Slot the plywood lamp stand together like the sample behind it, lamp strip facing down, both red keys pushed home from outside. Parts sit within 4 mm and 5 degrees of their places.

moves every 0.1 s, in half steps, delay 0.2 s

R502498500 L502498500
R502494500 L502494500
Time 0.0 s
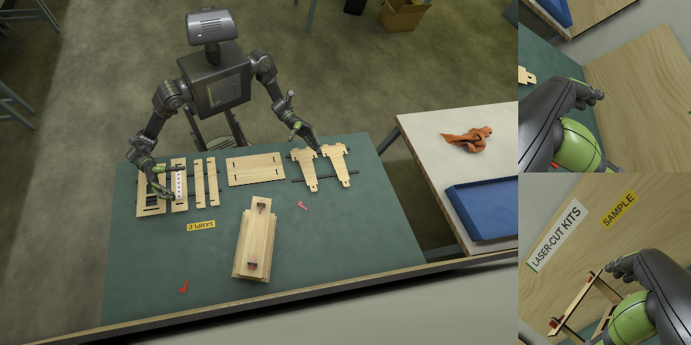C563 R434698339599500487487481403096t515488623i521606624m504606625r487607622l472604602e369757420 L553702388492488401402484510096t515512623i521394624m504394625r487393622l472396602e545764481

R502482500e500484500 L502484500e500484500
R501466502e501468502 L501470502e499468504
R501454502e500456500 L501454502e500456500
R501446502e498452493 L501446502e502454490
R502448500e497454495 L502450500e502456492
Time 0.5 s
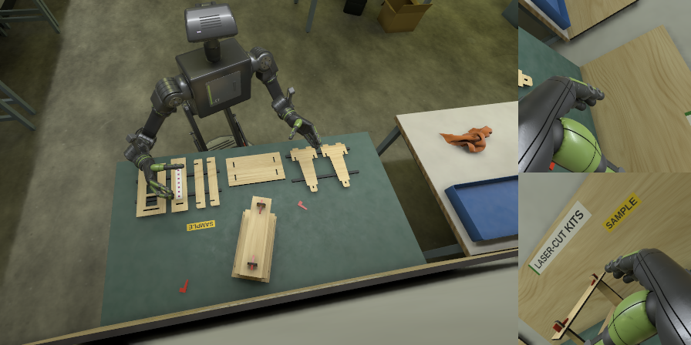C563 R434692339599500487487481403096t515488623i521606624m504606625r487607622l472604602e369751419 L553695388492488401402484510096t515512623i521394624m504394625r487393622l472396602e545758481

R502454500e499456498 L502456500e500458498
R502458500e500458500 L502458500e500458500
R501456502e500458500 L501456502e500458500
R501458502e502460500 L501458502e500458500
R501458502e502460500 L501458502e500460502
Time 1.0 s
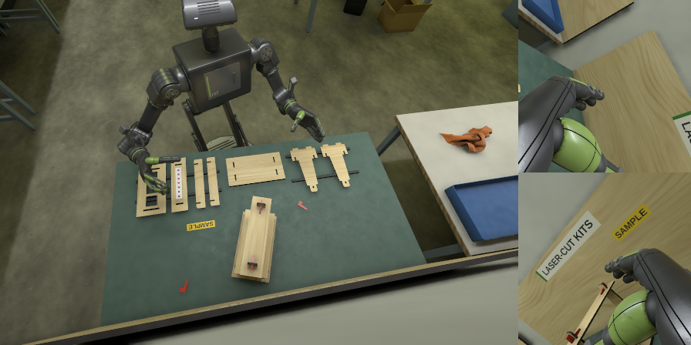C563 R434681339599500487487481403096t515488623i521606624m504606625r487607622l472604602e368741418 L553684388492488401402484510096t515512623i521394624m504394625r487393622l472396602e546749479

R501458502e501460502 L501460502e500460502
R501464502e502462507 L501466502e498462510
R501478502e503472511 L501480502e497472514
hold
hold
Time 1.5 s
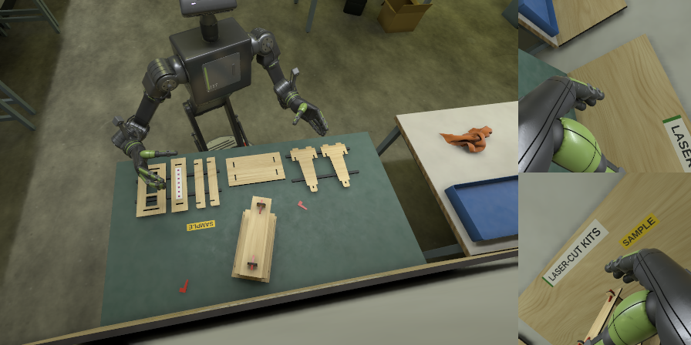C563 R434671339599500487487481403096t515488623i521606624m504606625r487607622l472604602e368731419 L553674388492488401402484510096t515512623i521394624m504394625r487393622l472396602e546738480

hold
hold
hold
B498501495
B491506482
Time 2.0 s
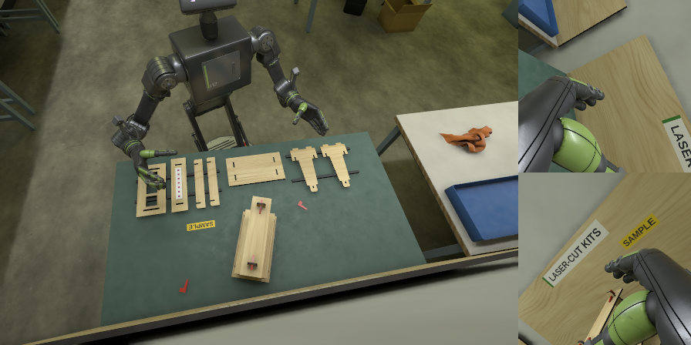C563 R434671339599500487487482403096t515488623i521606624m504606625r487607622l472604602e369729420 L553674388492488401402484510096t515512623i521394624m504394625r487393622l472396602e545736481

B482512464
B475517448
R500492515 L500494515 B471520441
B471520442
B476516451
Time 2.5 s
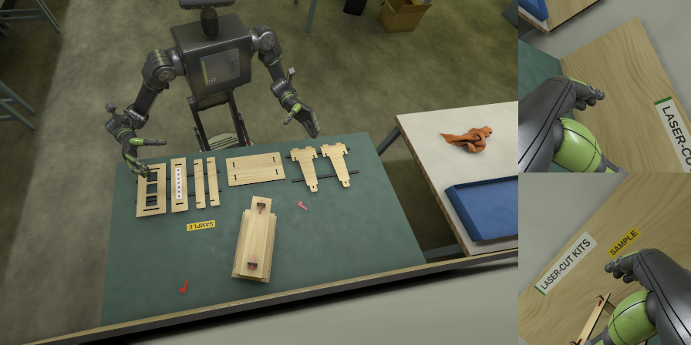C563 R419671352597500475476481405096t515488623i521606624m504606625r487607622l472604602e364729436 L543674387480488403404484522096t515512623i521394624m504394625r487393622l472396602e546736481

B484511466
B493505485
hold
hold
hold
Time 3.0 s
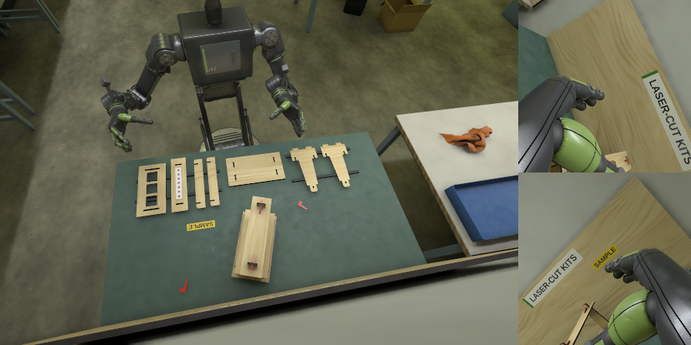C563 R404670370593500463463481409096t515488623i521606624m504606625r487607622l472604602e361729463 L532674388468488406407484534096t515512623i521394624m504394625r487393622l472396602e547736480

hold
hold
hold
hold
hold
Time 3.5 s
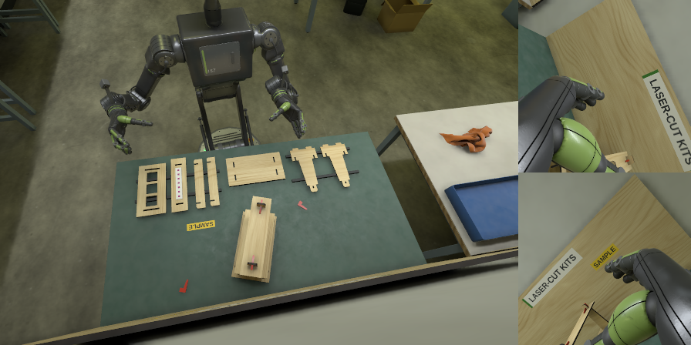C563 R404671369593500463464481409096t515488623i521606624m504606625r487607622l472604602e361729463 L532674387468488406407484534096t515512623i521394624m504394625r487393622l472396602e547736480

hold
Rr500499500
Ri501500500m501500500r500480501l501492504
Ri502500500m502500500r501448487l503463506
Ri502500500r502438457l507439486
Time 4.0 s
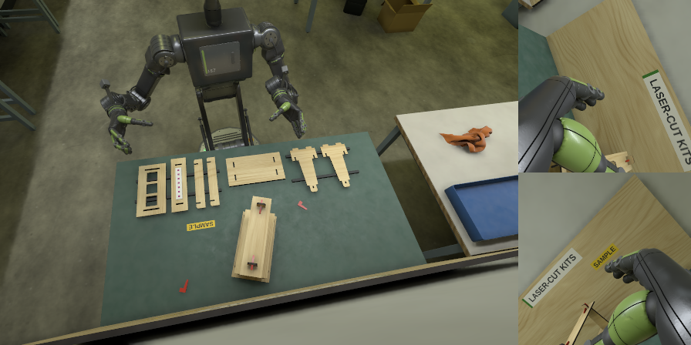C563 R404671369593500463464482409096t515488623i521606624m504606625r487601622l472603603e361729463 L532674387468488406407484534096t515512623i521394624m504394625r487393622l472396602e547736480

Rr502459447l506447460
Rl504474456
Rr501499488l500497474
Rr500500498l500500492
Rr500500498l501500498 L501500502t500495501i500505501m500506500r500506500l500504502
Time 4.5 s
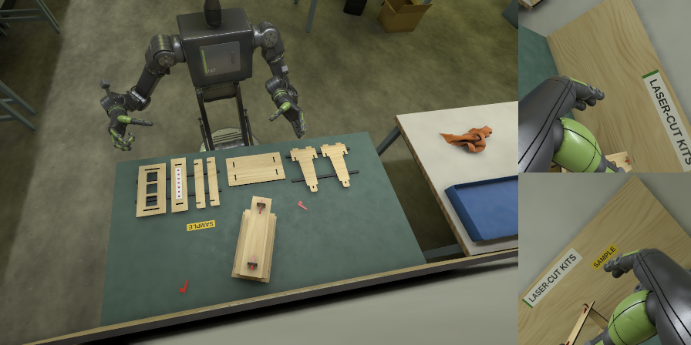C563 R404671369593500463464482409096t515488623i523606624m506606625r490540570l479538567e361729463 L532674387468488406407484534096t515512623i521394624m504394625r487393622l472396602e547736480

R503492503499498496500l501500498 L504508499504500501500t500489501i500512501m500512500r500512500l500509505
R503484503496498491500r500500498 L508518492510502501500t500492501i500507501m500511500r500511500
R503472503494496484500r500500498l500500498 L515536483519502499500t500494500i500504500m500505500r500505500
R505460503491492477500l500500498 L521550476525504498500t500496501i500502500r500502500
R505452503491490471500 L526564470532504498500t500484501i500509501m500503500e533482500
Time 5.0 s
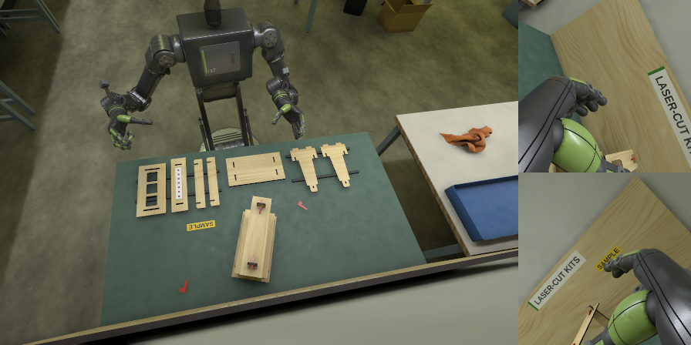C563 R405668369593493465464482408096t515488623i523606624m506606625r490540567l479539561e362730462 L534679385467495406408482533083t515502624i521404626m504405625r488405622l472404607e548736480

R503448505490490466500 L529572466535504499500t500495500i500501500m500502500e534478494
R500446508489490464500 L529570468537504499500t500487500i500505501m500505500
R496446509489490462500 L525564474538502497500t500508499i500497499m500499500
R492448508491490465500 L525550484536496495500m500499500
R490452508491488465500 L522538493535492492500m500498500
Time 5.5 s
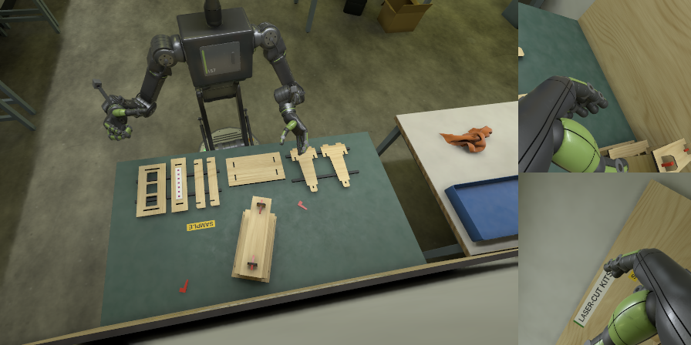C563 R405655370590465474467484407096t515488623i523606624m506606625r490540566l479539560e368733456 L540696377464522409408473530066t515490625i521410626m504409625r488406622l472405607e555732479

R487452509491488465500 L522524504535488491500
R485454511491488465500 L522516510534484488500e511472457
R483456510492488465500 L522512512534484488500
R481458510493488463500 L524512512534484488500
R477460509493486463500 L522512512534484488500
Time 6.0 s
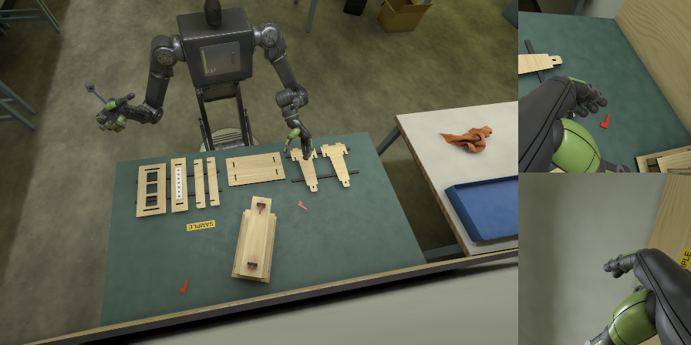C563 R401641372575436487472486405096t515488623i523606624m506606625r490540566l479539560e377736449 L547706377476553418404474511078t515500624i521407625m504407625r488406622l472405607e557726470

R477464509492486467500 L522514510532484488500
R480472507494488474500 L516510508526486488500
R484478506495492478500 L508504502519492490500e551436480
R486482505497492481500 L507504504516494494500e596386490
R486480507495492478500 L520510509520490493500e596364490
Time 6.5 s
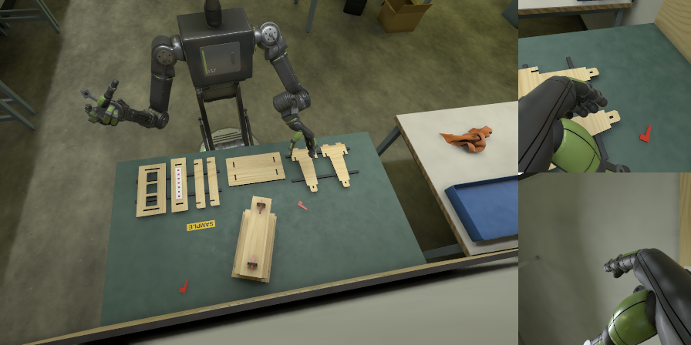C563 R394632374554416499479488403096t515488623i523606624m506606625r490540566l479539560e385737442 L552711380493575434402484492078t515500624i521407625m504407625r488406622l472405607e558720460

R482478506494488474500 L524514512527486492500e565360480
R474476504493484469500 L528518511532484490500e536376474
R470476503494484467500 L530526512534486490500e512414476
R470480503494484466500e527496476 L528540511534492494500e500452484
R470482503494482466500e526496478 L530558512533498498500e498486493
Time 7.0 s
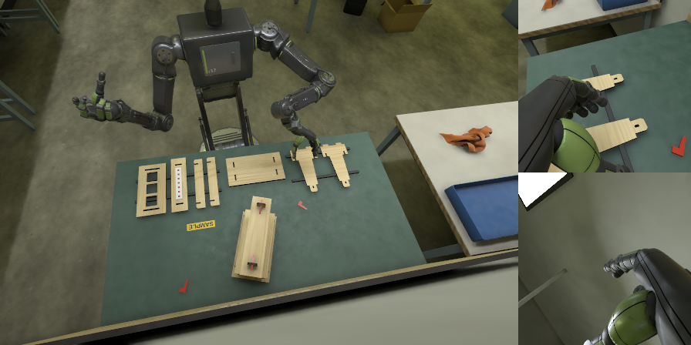C563 R387625375529405508488488402096t515488623i523606624m506606625r490540566l479539560e392736436 L559717383507590456403497477078t515500624i521407625m504407625r488406622l472405607e577684455

R471482501494482466500e522492479 L534574513532504502500e498510501
R473484499494482467500e518492480 L533590515531508506500e499522506
R474488497496480468500e513492483 L529592514529510507500
R473492493496480468500e506492485 L520582509521508505500
R473494491496480466500e499492487 L511564507512504503500
